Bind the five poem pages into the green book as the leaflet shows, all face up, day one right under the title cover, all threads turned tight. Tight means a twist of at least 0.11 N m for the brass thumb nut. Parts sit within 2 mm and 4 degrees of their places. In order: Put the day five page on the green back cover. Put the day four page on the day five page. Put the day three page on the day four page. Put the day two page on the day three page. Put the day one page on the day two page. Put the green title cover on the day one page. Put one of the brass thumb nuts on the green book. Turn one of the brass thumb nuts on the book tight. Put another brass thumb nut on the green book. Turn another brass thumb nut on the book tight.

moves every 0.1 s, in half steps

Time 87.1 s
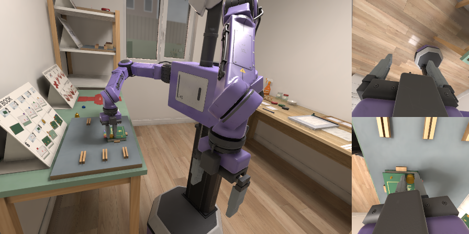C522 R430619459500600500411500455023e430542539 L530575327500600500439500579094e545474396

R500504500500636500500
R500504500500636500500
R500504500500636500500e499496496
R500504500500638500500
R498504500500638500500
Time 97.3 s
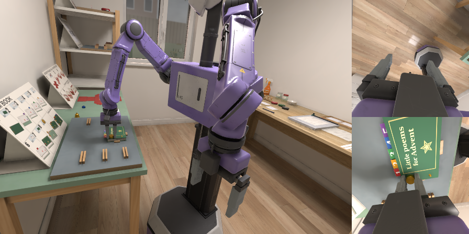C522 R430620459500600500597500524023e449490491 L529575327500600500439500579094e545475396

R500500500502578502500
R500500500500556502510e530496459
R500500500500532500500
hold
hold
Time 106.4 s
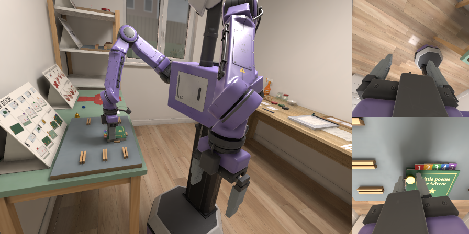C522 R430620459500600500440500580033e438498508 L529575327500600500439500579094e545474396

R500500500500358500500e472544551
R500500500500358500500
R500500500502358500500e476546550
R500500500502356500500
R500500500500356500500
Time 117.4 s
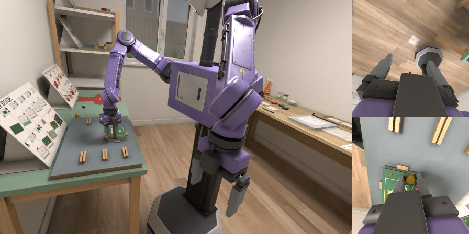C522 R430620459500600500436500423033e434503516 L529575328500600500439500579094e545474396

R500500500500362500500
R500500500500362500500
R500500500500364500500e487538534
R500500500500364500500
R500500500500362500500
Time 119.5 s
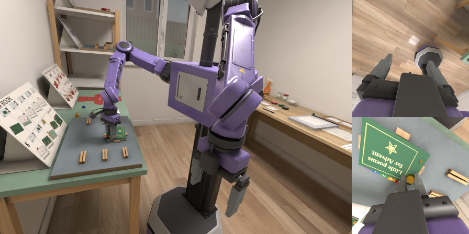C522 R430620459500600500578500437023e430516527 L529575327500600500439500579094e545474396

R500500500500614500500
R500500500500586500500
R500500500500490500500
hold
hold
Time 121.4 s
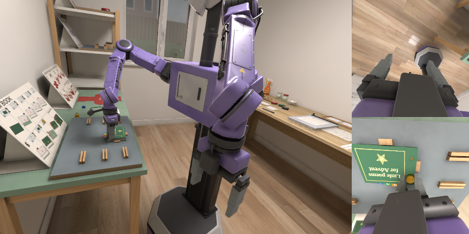C522 R429620459500600500552500415023e430514525 L529575328500600500439500579094e545474396

R502500500500522500500
R500500500500498500500
hold
hold
R500500500500496500500
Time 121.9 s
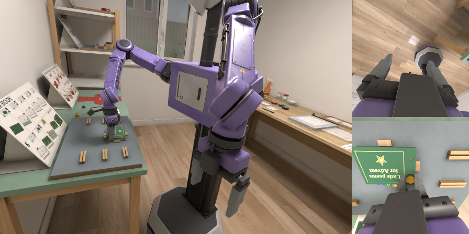C522 R430620459500600500551500414023e430513525 L529575328500600500439500579094e545474396

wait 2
R500500500500508500500
R500500500500520500500
R500500500500520500500
R500500500500514500500
R500500500500496500500
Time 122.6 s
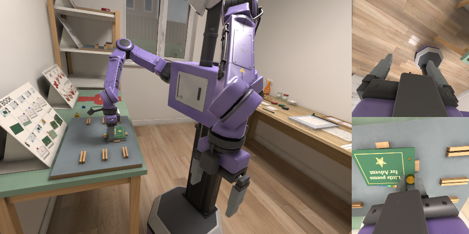C522 R429620459500600500544500410023e430513525 L529575327500600500439500579094e545474396

hold
hold
hold
hold
R500500500500510500500
R500500500500520500500
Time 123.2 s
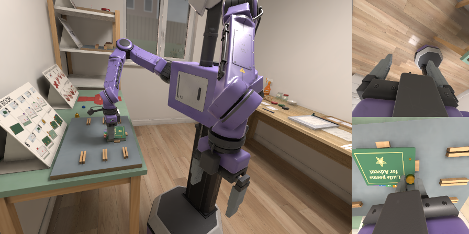C522 R429620459500600500544500410023e430513525 L529575327500600500439500579094e545474396

R500500500500522500500
R500500500500500500500
hold
hold
R500500500500496500500
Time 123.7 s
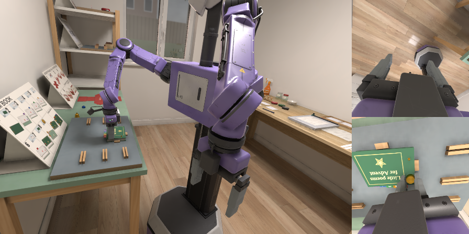C522 R429620459500600500542500409023e431512524 L529575328500600500439500579094e545474396

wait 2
R500500500500506500500
R500500500500518500500
R500500500500522500500
R500500500500500500500
hold
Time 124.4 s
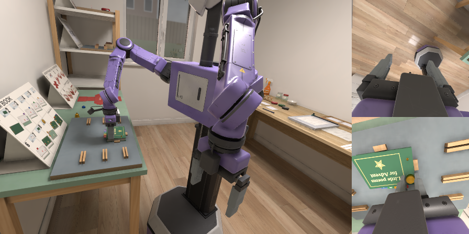C522 R429620459500600500536500407024e431512524 L529575327500600500439500579094e545474396

hold
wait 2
R500500500500500500500
R500500500500510500500
R500500500500520500500
R500500500500522500500
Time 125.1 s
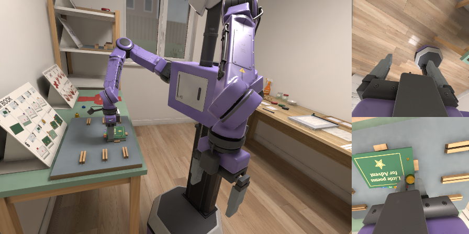C522 R429620459500600500535500407024e431511523 L529575328500600500439500579094e545474396

R500500500500498500500
hold
hold
hold
hold
R500500500500510500500
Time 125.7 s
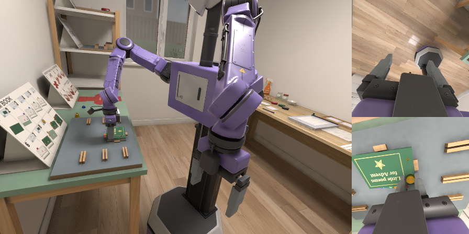C522 R429620459500600500536500407023e431511523 L529575327500600500439500579094e545474396

R500500500500520500500
R500500500500520500500
R500500500500498500500
hold
hold
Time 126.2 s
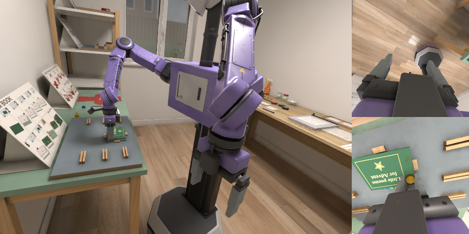C522 R429620459500600500532500405024e431511523 L529575327500600500439500579094e545474396

hold
hold
R500500500500510500500
R500500500500520500500
R500500500500520500500
R500500500500498500500
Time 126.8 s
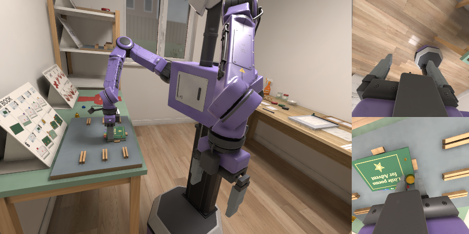C522 R429620459500600500526500403024e431510522 L529575328500600500439500579094e545474396

hold
hold
hold
hold
R500500500500510500500
R500500500500520500500
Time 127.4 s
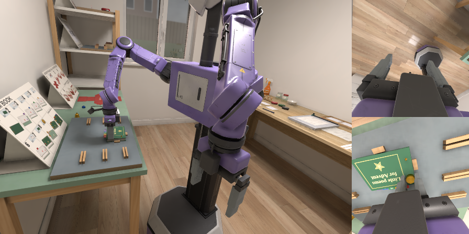C522 R429620459500600500529500404024e431510522 L529575328500600500439500579094e545474396

R500500500500520500500
R500500500500498500500
hold
hold
hold
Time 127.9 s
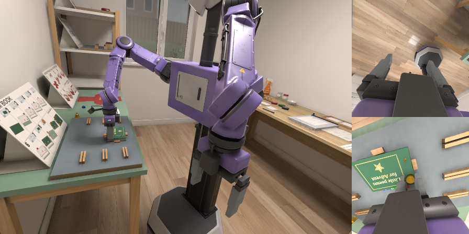C522 R429620459500600500526500403024e431510522 L529575327500600500439500579094e545474396

hold
R500500500500510500500
R500500500500520500500
R500500500500522500500
R500500500500500500500
hold
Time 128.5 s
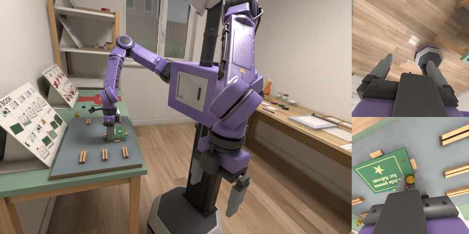C522 R429620459501600500518500402024e432509521 L529575327500600500439500579094e545474396

R500500500500490500500
hold
hold
R500500500500510500500
R500500500500520500500
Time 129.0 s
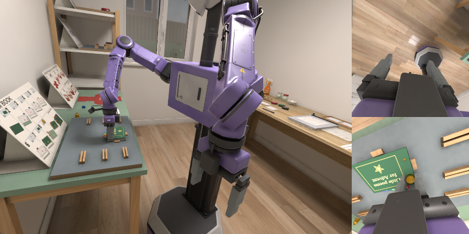C522 R429620459501600500521500402024e432509521 L529575327500600500439500579094e545474396

R500500500500520500500
hold
R500500500500506500500
R500500500500498500500
hold
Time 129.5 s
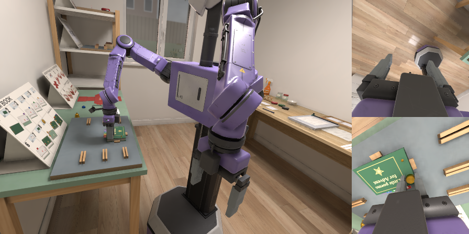C522 R429620459501600500513500401024e432508521 L529575328500600500439500579094e545474396

hold
hold
hold
R500500500500510500500
R500500500500520500500
R500500500500522500500
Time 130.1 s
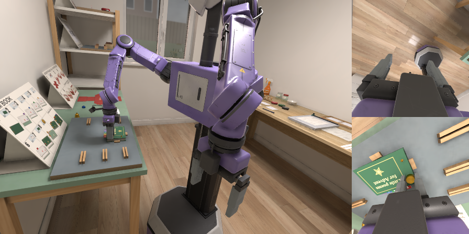C522 R429620459501600500509500400024e432508520 L529575328500600500439500579094e545474396

hold
hold
hold
R500500500500500500512
hold
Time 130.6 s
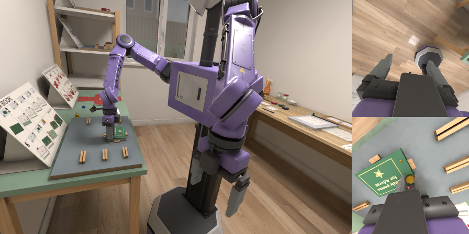C522 R429620459501600500504500400029e432507520 L529575328500600500439500579094e545474396

hold
hold
R500498500
R500488500500490500500
R500480500500482500500e502500518
R502482500500484500500e496516530
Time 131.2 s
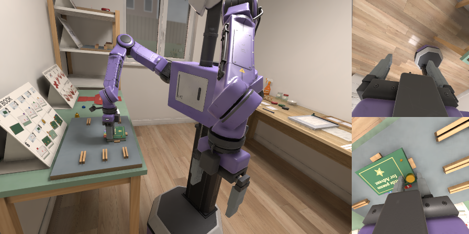C522 R429618459501600500509500400036e432507521 L529575327500600500439500579094e545474396

R502490500e490536537
R500498500500498500500e486550540
R499494504500494500504e490554545
R495476513500474500500e500538553
R490460531500456502500e511522569
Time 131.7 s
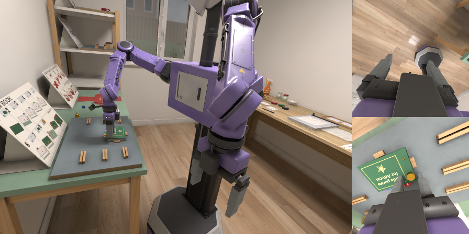C522 R429616459501600500517500401040e431516531 L529575327500600500439500579094e545474396

R481464564500454502500
R474482594500462502500
R468498614500468500500
R467504618500470500500
R466506616502470500500
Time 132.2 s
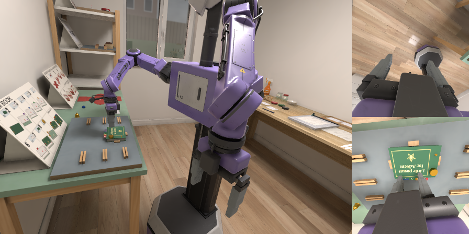C522 R423611479499600499546500411040e440528557 L529575328500600500439500579094e545474396

R470506615502470500500e601660607
R470506615502470500500e610656578
R469506620502472500500e610630553
R467504620504472499500e600596535
R467504620504472499500
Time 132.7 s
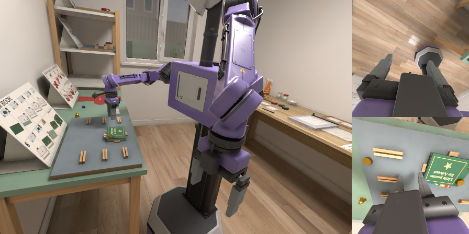C522 R416612504500600499565499424040e464559574 L529575328500600500439500579094e545474396

R467504620504470501500
R469506618502470502500
R468506614502472500500e556540504
R472510603502476500500
R479520572502484500500
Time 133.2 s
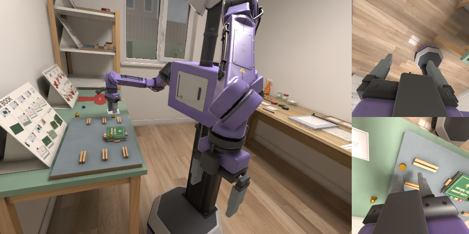C522 R410613530500600499580500440040e479570576 L530575328500600500439500579094e545474396

R488526539502490500500
R497524513
R498514502
R500506500
hold
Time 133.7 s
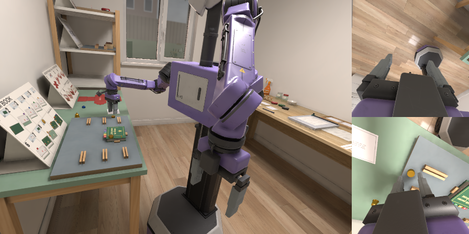C522 R408617535500600500582500443040e481572575 L529575327500600500439500579094e545474396

hold
R500504500500500500495
R500510500
R500518500
R502526498
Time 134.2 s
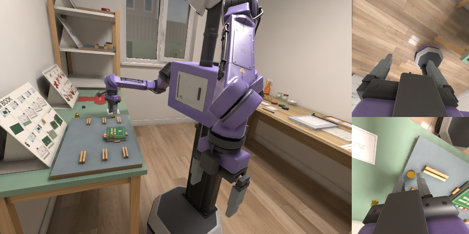C522 R408619535500600500582500443035e481573575 L529575327500600500439500579094e545474396

R500528498e508518492
R502528500500502502500
R500524500
R500518500
R500512500
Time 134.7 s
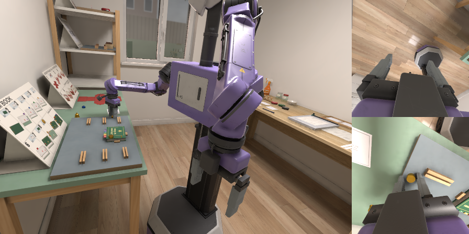C522 R408625534500600500582500443035e482576573 L529575328500600500439500579094e545474396

hold
hold
hold
R500500500500500500465
hold
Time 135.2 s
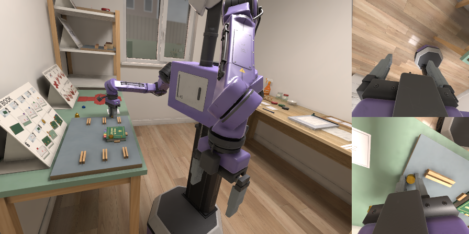C522 R408625535499600500582501443023e483576573 L529575328500600500439500579094e545474396

hold
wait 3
R500490500500494500500
R502476498500488500500
R504452491500476500500e492486508
R510440479500470500500e486480509
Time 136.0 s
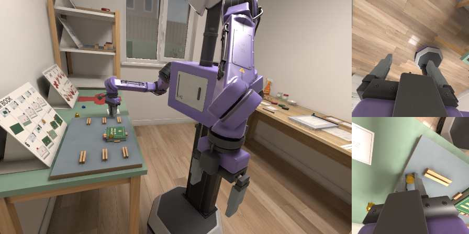C522 R408622534499600500585501448023e482575574 L529575328500600500439500579094e545474396

R525448447500472498500e481478508
R542468413500480498500e473474506
R553486388500488498500e464472504
R558494381500490500500e452470498
R557496379500492500500e437464492
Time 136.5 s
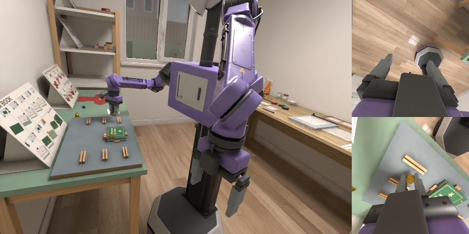C522 R417614516500600501592501462023e475569575 L529575327500600500439500579094e545474396

R557496377498492498500e421454485
R557496377498492498500e405438476
R556494381498492498500e392414465
R548496403498492500500e397386459
R533496429e408340453
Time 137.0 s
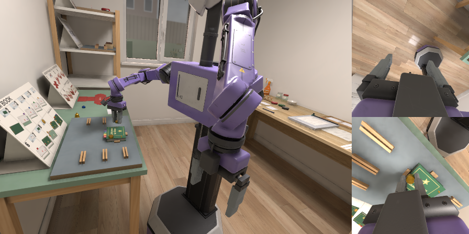C522 R429614490500600501595501468023e453552569 L529575327500600500439500579094e545474396

R526496443e422332435
R523496446498498500500
R530498432498496498500
R538498414498494498500
R543496407498494498500
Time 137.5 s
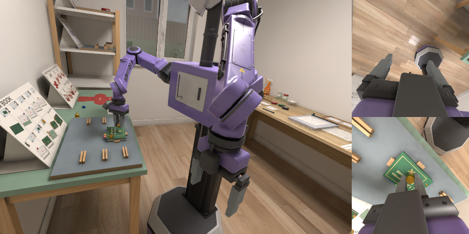C522 R435613476500600501596501471023e438520550 L529575328500600500439500579094e545474396

R540496413498494498500
R530496434496494499500
R518498459
R508498480
hold
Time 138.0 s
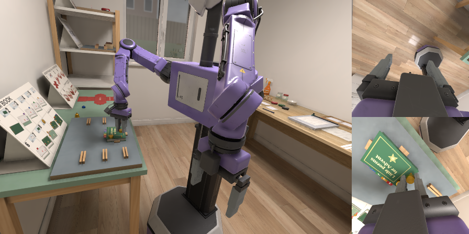C522 R442613463500600500597500474023e433513533 L529575327500600500439500579094e545474396

hold
hold
hold
R500500500
hold
hold
